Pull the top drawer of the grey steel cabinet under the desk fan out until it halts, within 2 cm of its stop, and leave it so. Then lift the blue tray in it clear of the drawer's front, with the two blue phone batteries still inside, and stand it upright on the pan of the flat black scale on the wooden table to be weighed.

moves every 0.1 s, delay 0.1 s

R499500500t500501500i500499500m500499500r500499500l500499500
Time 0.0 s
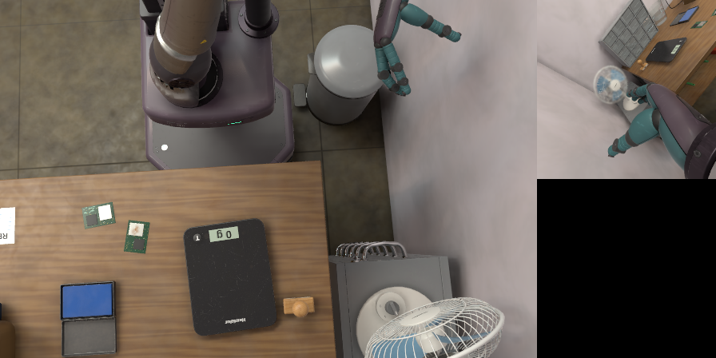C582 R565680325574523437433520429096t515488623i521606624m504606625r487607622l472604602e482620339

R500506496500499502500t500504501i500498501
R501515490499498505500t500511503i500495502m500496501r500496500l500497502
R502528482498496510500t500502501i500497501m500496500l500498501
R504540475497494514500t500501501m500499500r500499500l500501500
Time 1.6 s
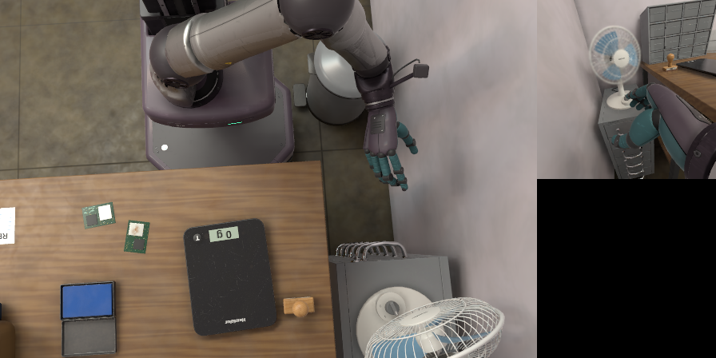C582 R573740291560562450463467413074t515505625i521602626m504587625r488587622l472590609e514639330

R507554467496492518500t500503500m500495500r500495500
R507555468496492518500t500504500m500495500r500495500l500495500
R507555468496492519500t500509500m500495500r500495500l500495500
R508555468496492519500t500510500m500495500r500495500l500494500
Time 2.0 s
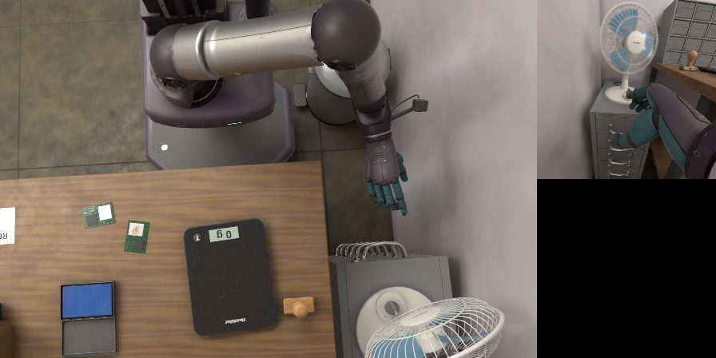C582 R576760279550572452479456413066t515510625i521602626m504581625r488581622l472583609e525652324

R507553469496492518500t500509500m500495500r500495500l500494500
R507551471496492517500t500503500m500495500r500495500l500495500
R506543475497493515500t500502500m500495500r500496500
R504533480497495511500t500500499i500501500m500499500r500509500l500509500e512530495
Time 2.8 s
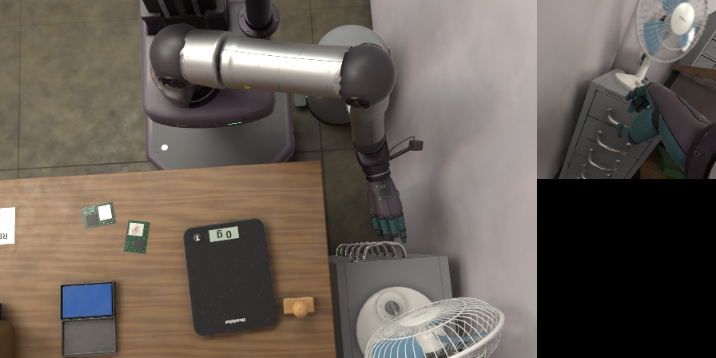C582 R580787264533581452506447415045t516525624i521597626m504572625r488578622l472580609e537675318

Ri500490499r500497500l500497500
Ri500488500
Ri500487500
Ri500487500
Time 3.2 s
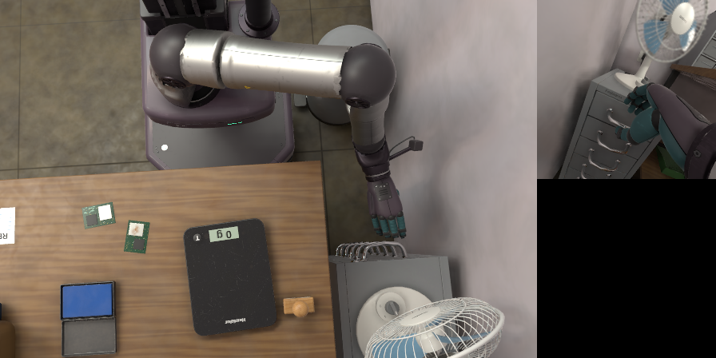C582 R580787264533581452506447415041t515521625i521583625m504572625r488574622l472575609e537675318

R499498501t501514497i500496500m500496499
Rt502529491i500490498m500492498
Rt500498500i500498500m500501500
hold
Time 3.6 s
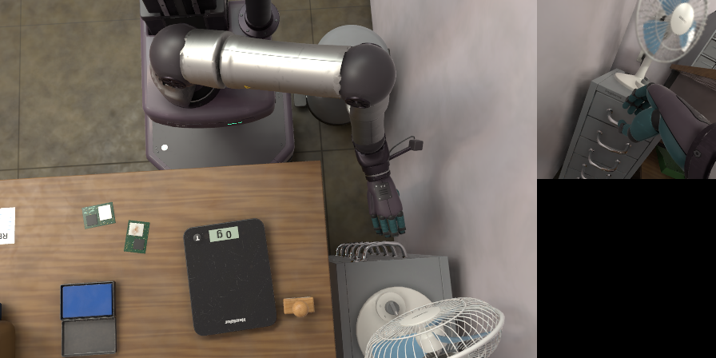C582 R579786265533581451506447415014t516539620i521571624m504567624r488573622l472575609e537675318

hold
R499499500
R499501499
R499507494
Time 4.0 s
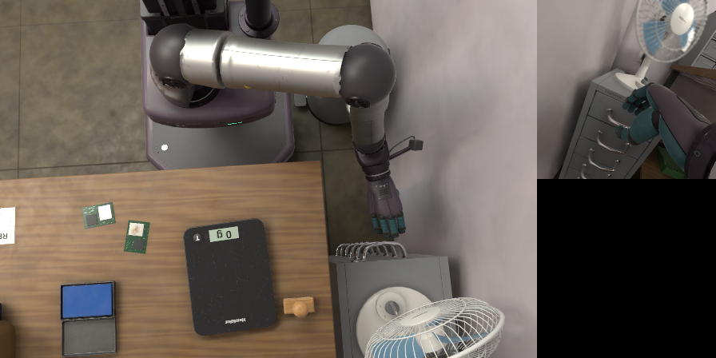C582 R579786265533581452506447415035t515522624i521572625m504572625r488573622l472575609e537675318

R498515487
R498524480
R498530475
R498532475
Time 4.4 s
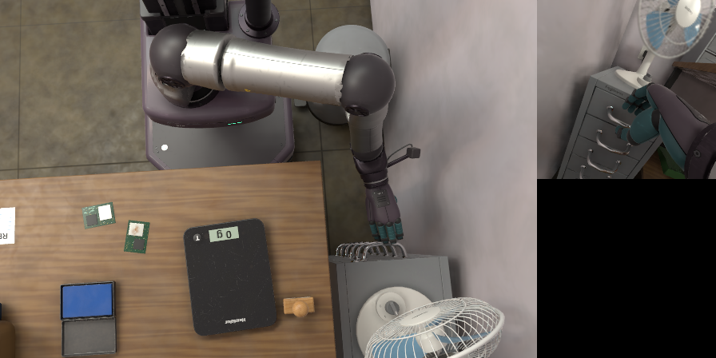C582 R579792260533581451506447415035t515522624i521572625m504572625r488573622l472575609e537680315

R499529478t500505500i500496500m500495500r500494500l500495500
R499524483
R500518488i500496500m500495500r500494500l501495500
R500510493t500504500i501496500m500495500r500494500l501495500
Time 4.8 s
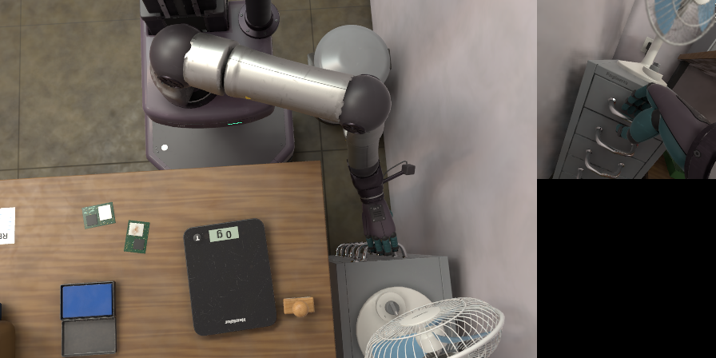C582 R579803252533581452506447415027t515526624i520569625m504568625r488568622l472571609e538690311

R499504497i501496500m500495500r500494500l500495500
Rt500503500i500496500m500495500r500494500l500495500
Rt500504500i500495500m500495500r500494500l500495500
Ri500496500m500495500r500494500l500495500
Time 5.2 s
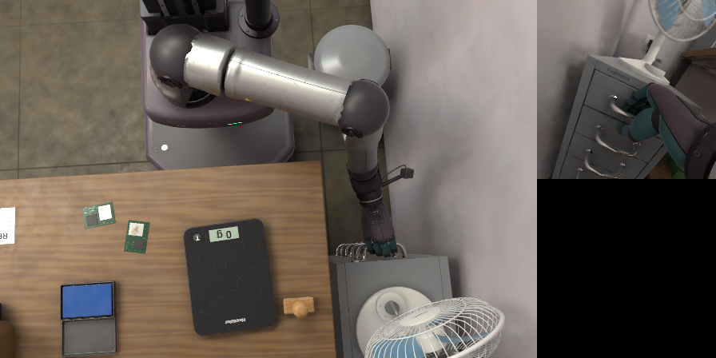C582 R579804251533581452506447415019t515529624i521564625m504563625r488561622l472565609e539693310

R499499503t499504500i500495500m500495500r500494500l500495500
R499499513t499504500i500495500m500495500r500494500l500495500
R498499527t500504500i500495500m500495500r500494499l500499500
R497499544t500504500i500499500m500495500
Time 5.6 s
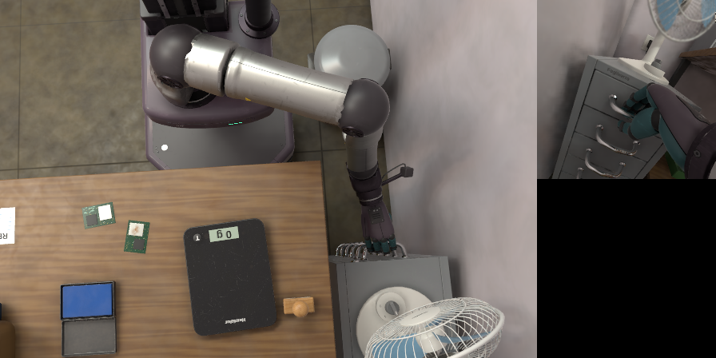C582 R579804252533581451506447416009t515534624i521561626m504556625r488554622l472563610e539693310

R497499558t500504500i500499499m500495500r500499500l501498499e508496529
R496499566t500504500e509498535
R496500568t500504500
R496500569t500504500
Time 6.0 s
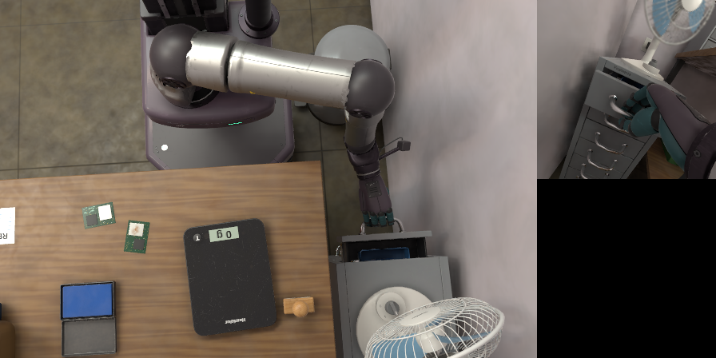C582 R578804271533581452506447415003t515539624i521561626m504552626r488552622l472563610e541692318

R496499569t500502500r500499499
R495499570t501506497i499494498m500497498r500498499
R495499570t502515493i499489496m500495497r500497499
R495499569t503524488i499485494m500492496r501497499l501497499
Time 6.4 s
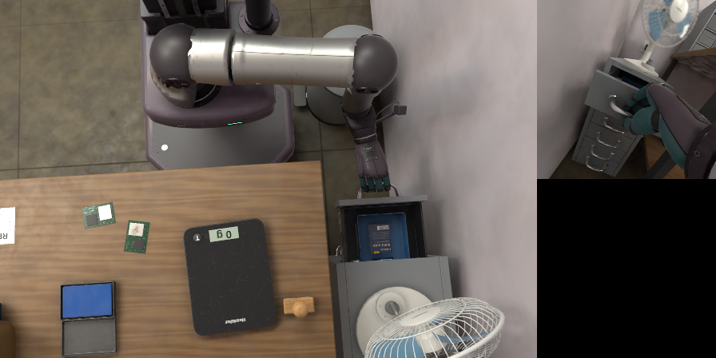C582 R576804294533581452506447415000t515542623i521560625m504551625r487552621l472563610e543692329

R496499568r501497499
R496498564r501497499e501507535
R496498558i499487495m501496498e500506532
R496498547r500498499e499505526
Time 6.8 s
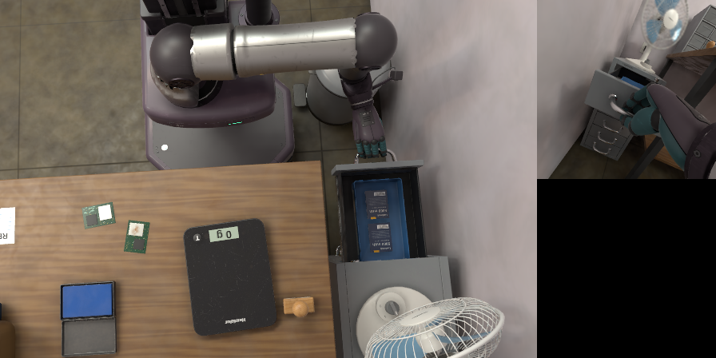C582 R574805319533581452506447415000t516545622i521558624m504548624r488549621l472562609e543695344

R497498536500500500500t502521490l500498500e499505519
R498498527e498501516
R498497521e499503511
R498497514e499501508
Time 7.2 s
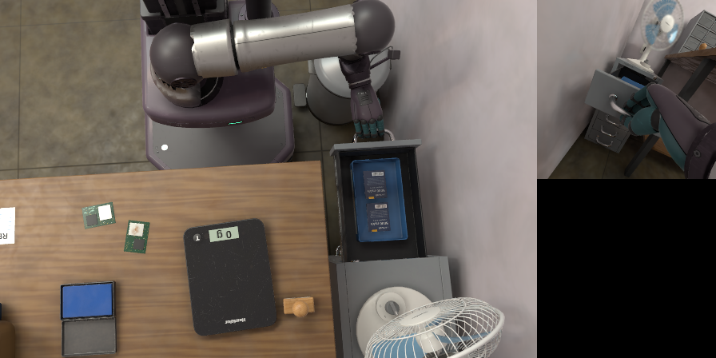C582 R574805329533581452506447415000t516545622i520558624m504548624r488549621l472562609e543696349

Rt501520490l500496499
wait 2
R499497504t501514494i500490497m500496498l500497499
R499497503t500504498i500497499m500499499r500499500l500499500
R499497502t500499500i500501500m500501500r500501500l500501500
R499497501t500497500i500503500m500503500r500504500l500503500
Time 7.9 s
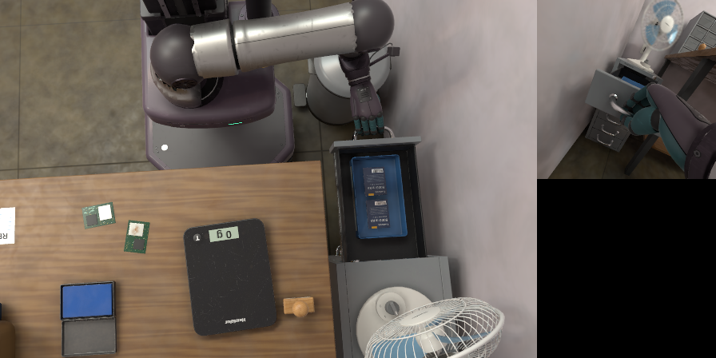C582 R574805330533581452507447415000t516545622i520560625m504550625r488551622l472563610e543696350

Rt500494500i500504500m500506500r500507500l500504500
Rt499482501i500513500m500518500r499518500l500509500
Ri501514499m500519499r500518500l500509500
R500498500t499488501i501509499m501516499r500511500l500506499
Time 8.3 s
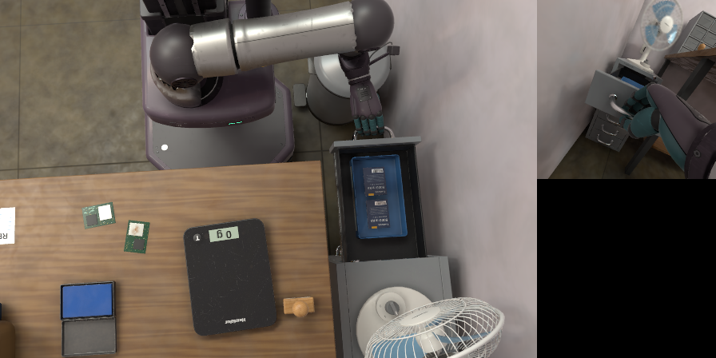C582 R573804331533581452506447415009t516538623i520566625m504558625r488559622l472568610e543696350

R499491504500500500500t500495501i501498500m501504500r500502500l500499499
R499481509500498501500i500493501m500498501
R500469509499493503500
R501463504497488505500r500499500l500498500
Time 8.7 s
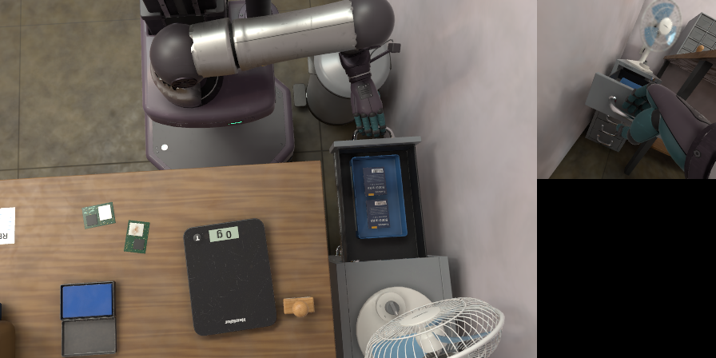C582 R573802332533581452507447415030t515525624i521572625m504570625r487569622l472572609e542693350

R503465495496484506500t500505499i500499499
R504471487496481507500t500501500i500498500
R505478481496480508500i500499500m500499500
R504481479495480508500i500501500m501500500r500499500
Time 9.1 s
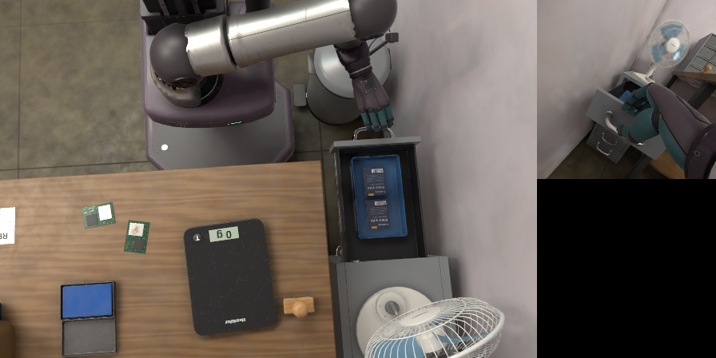C582 R575790332535582455525445420025t515528624i521568625m504568625r487569622l472570609e540681349

R504483478495480508500i500499500m500499500
R504484478496480508500t500501500
R504484477496480508500t500500501i500499500
R505485477496479508500t500501500l500499500
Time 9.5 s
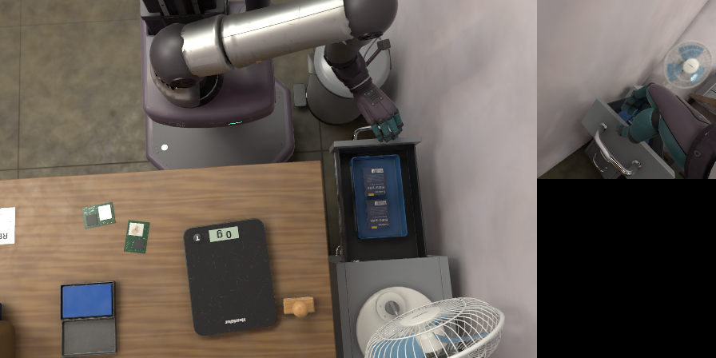C582 R577784324538583459549444433025t515527624i521567625m504568625r487568622l472570609e537671345

R505486477495480508500m500499500
R505488476495480509500i500499500r500499500
R505490475494481509500
R506493474494481510500t500501500i501500500r500499500l500499500
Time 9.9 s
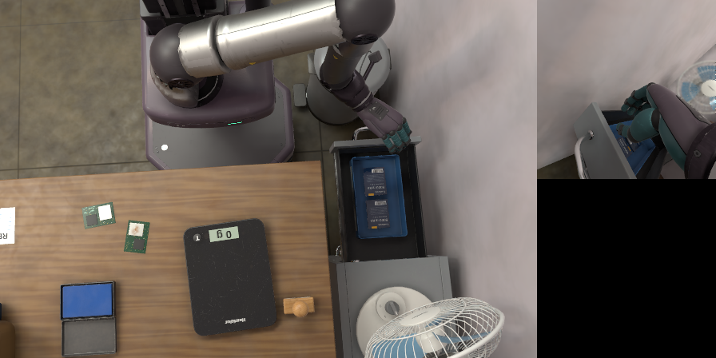C582 R579779316539585464569447450024t515528624i521567625m504567625r487567622l472569609e533663339

R507496473494482511500t500505499i500498500m500499500r500499500e492487485
R507499471493482512500t500501500i500499500m501500500r500499500l500498500
R508503470492483512500t500505499i499497500m500498500r500499500
R508507469491484513500t500499500m500498500r500498500l500498500
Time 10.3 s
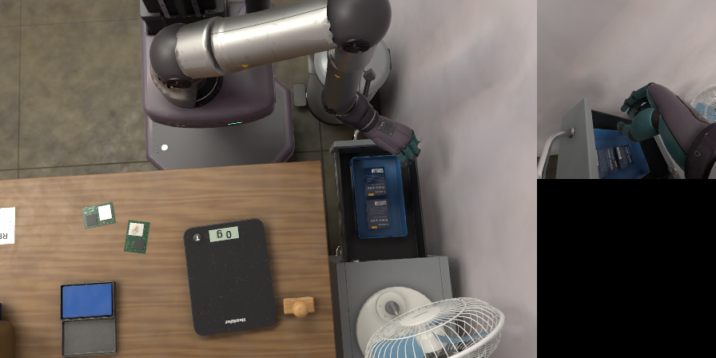C582 R582778307536587465584454472020t515530624i521565625m504566625r487566622l472568609e531658333

R509512467490486513500t501506498i500496499
R509517467489487514500t500499501i500499500m500498500r500498500l500498500
R510521467489489514500t500505499i500497499m500499499
R509522469489490513500t499498501i500500501m500498500r500499500
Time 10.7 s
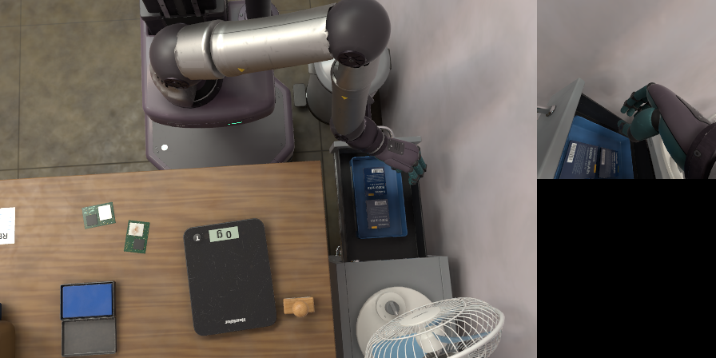C582 R585782296528587460594466493014t516533623i521562625m504564625r487564622l472566609e531659328

R507518475491492510500t500505499i500497500m500498500
R505513482493495507500t500497501i500502501m500501501
R502507490496497504500i500501500m500500501
R501502496
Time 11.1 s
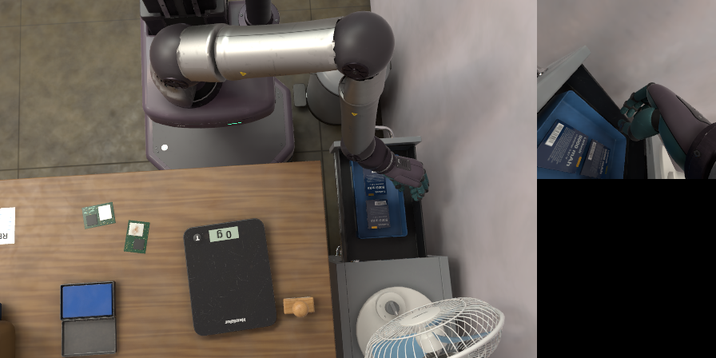C582 R588789285521585452598480506013t515534624i521561625m504563625r487563621l472565609e534665325

Rm500499500
hold
hold
R500511502500500501500
R499522503
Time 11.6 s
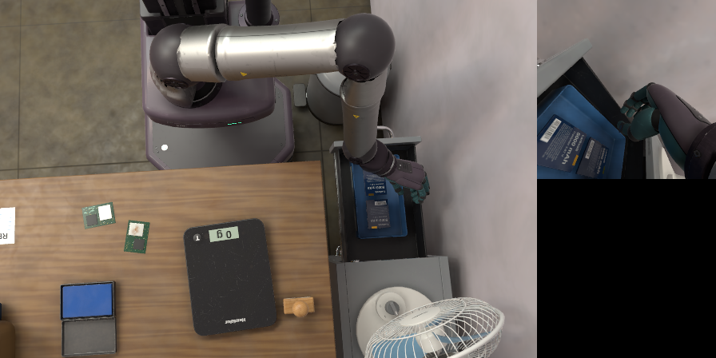C582 R588790285520585452598481507016t515531624i521562625m504562626r487563621l472565609e534666325

R499530503
R499528502499500501500
R496524501
R493520500499500502500
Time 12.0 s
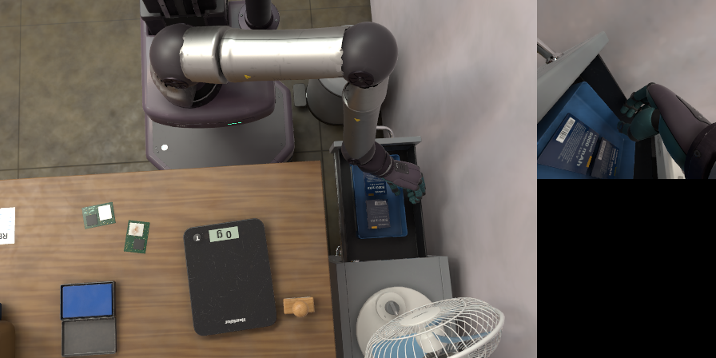C582 R588798285519585451598483507016t515531624i521562625m504562626r487563621l472565609e537673325

R491517500500500503500
R491514500t500505500i500495500m500494500r500495500l500496500
R493509500500500503500m500499500
R496505500500500503500i500495500r500495500l500495500
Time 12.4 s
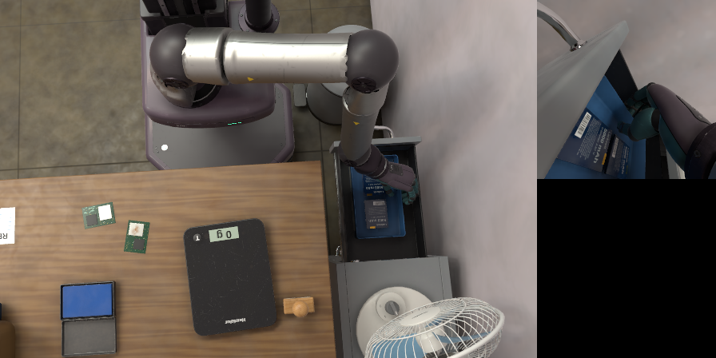C582 R586805285516586451599485508014t515532624i521561625m504562626r487563622l472565609e539678325

R499502500500500504500t500504500i500494500r500495500l500496500
R500500500500500504500t500504500i500495500r501500500l500496500
R500499500499500505500t500504500i500494500r500501500l500496500
R500499500499500506500t500504500i500498500l500496500
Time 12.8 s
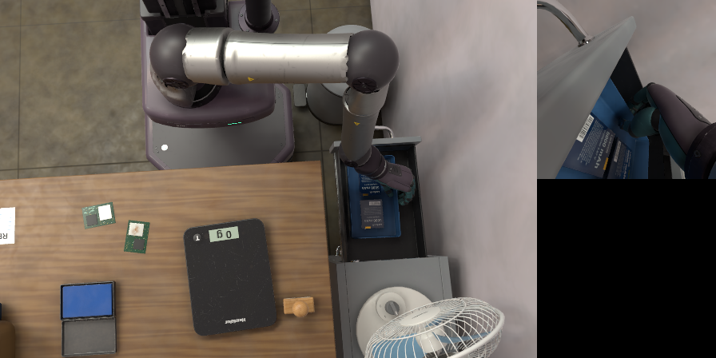C582 R585806285513586451599490508005t515538624i521555626m504561626r487557622l472559609e539678325

R500499501500500506500t500503499i500496498m500498499r500499500l500495500
R500498500500500506500t501511495i500492496m500496498r500498499
R500496500500500507500t502518492i499488495m500494498r500497499
R500493500499499509500t502520491i499487494m500495498r500497499
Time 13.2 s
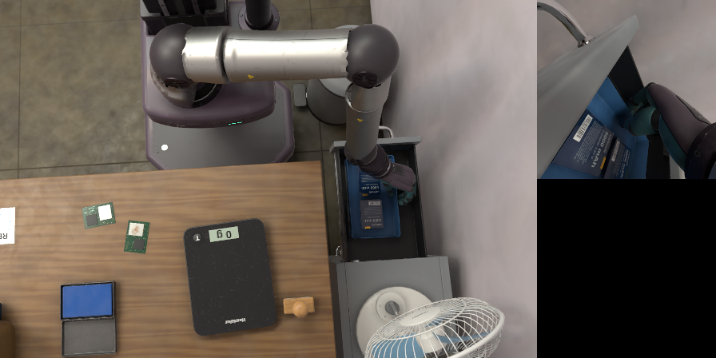C582 R585807285506587451600497508002t515540624i521554626m504560625r488558622l472553609e539677327

R500489501499499512500t502518493r500498500
R500485501499498516500i499485494
R501480500498498519500r500499500
R503473501498498519500t501518492r500499500
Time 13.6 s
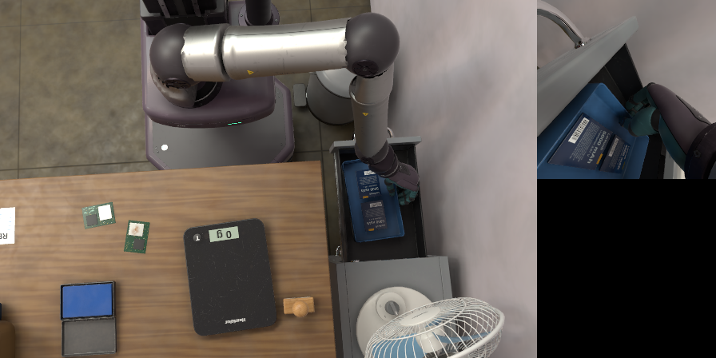C582 R584804285495586449599511509000t516541624i522554626m504556623r487555621l472553609e538673331

R504462502498499515500
R505451503499499510500
R505447504i497486494r500498499
R505449503
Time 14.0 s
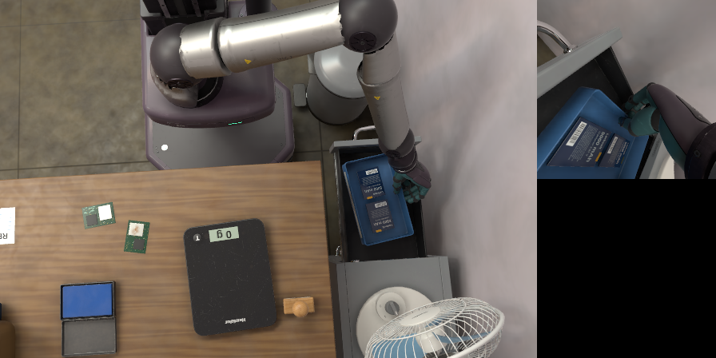C582 R585792286481583447595529510000t517540624i523554626m504555623r487555621l472553609e534665338

R504459503
R504469501
R502482501
hold
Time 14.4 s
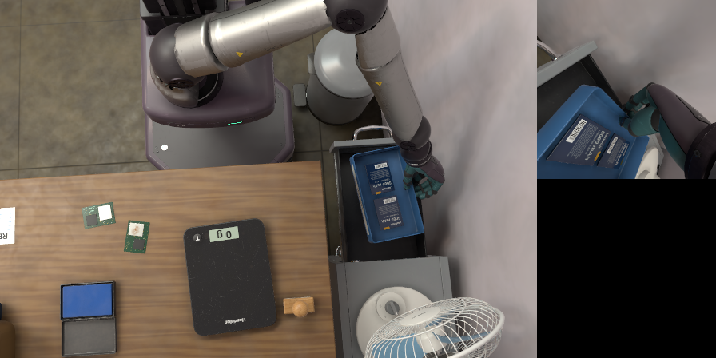C582 R587776286479582447595530510000t516540624i521554626m504555623r487553620l472553609e528654340

hold
hold
R497486501500501501500
R495473501
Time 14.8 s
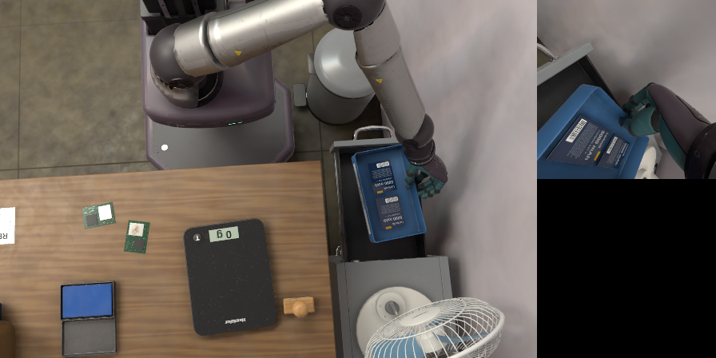C582 R587775287479582447595531510000t516540624i521554626m504555623r487553620l472553609e527653340

R493455502500502501500
R491444502500503500500
R490436502499503500500
R489433503500503500500
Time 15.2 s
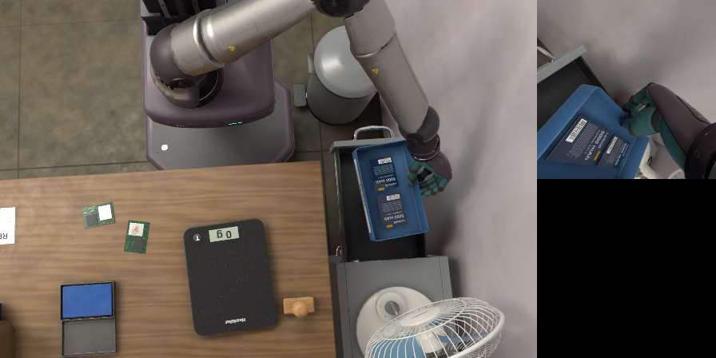C582 R585763287478582448595531509000t516540624i521554626m504555623r487553620l472553609e521645342

R489432503500503501500
R489431502500503501500
R488432501499504501500
R485432499499505501500
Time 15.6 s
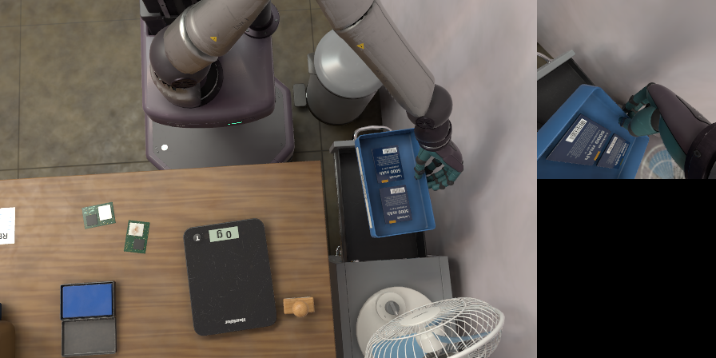C582 R582739288477583449595530505000t516540624i521554626m504555623r487553620l472553609e507633345

R481434496500506500500e460478498
R476437491500508500500e458478491
R468442484500511500500e459481489
R462449478499513501500e461484489
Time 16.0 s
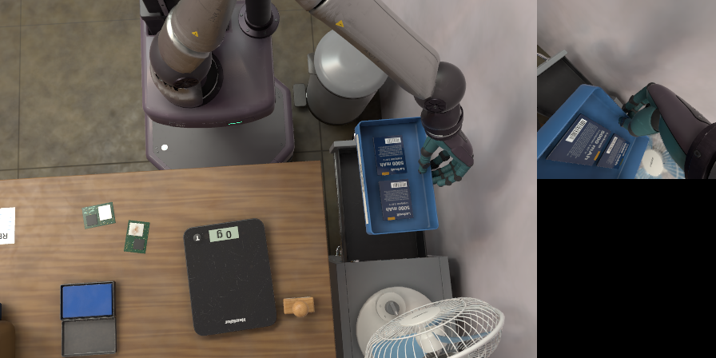C582 R576717287474583450595530499000t516540624i521554626m504555623r487553620l472553609e492625345

R456460471499515501500e464488489
R451471466499517500500e469491491
R448482461500518500500e476494494
R447491460500518500500
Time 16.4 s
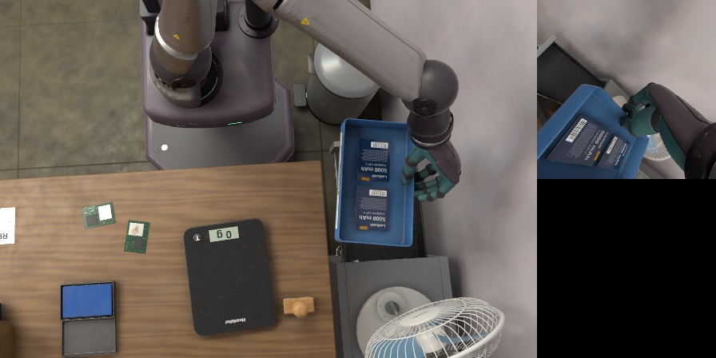C582 R561702277466582455594530482000t516540624i521554626m504555623r487553620l472553609e479620341

R447500458500518500500
R447506458499518500500
R447509457499518500500t500518493
R447511457499518500500
